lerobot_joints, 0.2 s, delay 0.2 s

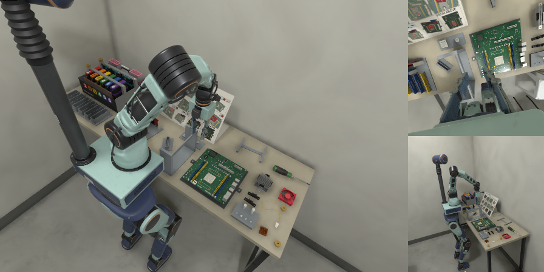R joints 97 33 87 135 -42 52 20, 322 -116 246, 0 1 -100, -1 -100 -1, 42. Torso joints 405. Base. Camera -312 -476 1009, 61 31 -73, 56 -83 11
{"j1.pos": 96.7, "j2.pos": 32.6, "j3.pos": 87.3, "j4.pos": 135.5, "j5.pos": -42.3, "j6.pos": 51.6, "j7.pos": 20.2, "grip.pos": 31, "t1.pos": 405.2, "forward.pos": 0.0, "left.pos": 0.0, "turn_left.pos": 0.0}

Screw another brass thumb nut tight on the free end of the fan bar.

{"j1.pos": 108.8, "j2.pos": 43.3, "j3.pos": 85.2, "j4.pos": 129.7, "j5.pos": -52.3, "j6.pos": 59.2, "j7.pos": -10.0, "grip.pos": 31, "t1.pos": 405.4, "forward.pos": 0.0, "left.pos": -0.1, "turn_left.pos": 0.0}
